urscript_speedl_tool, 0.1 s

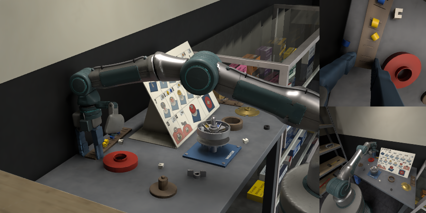R -211 705 1323, 11 99 -6, 90 -13 -42, 43. Base. Camera 719, 0 38 93, 100 1 0

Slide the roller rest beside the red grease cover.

speedl(in_tool([-0.034, 0.006, 0.002, -0.01, 0.02, -0.08]), a=5)
rq_move(142)
set_base([0.000, 0.000, 0.00])
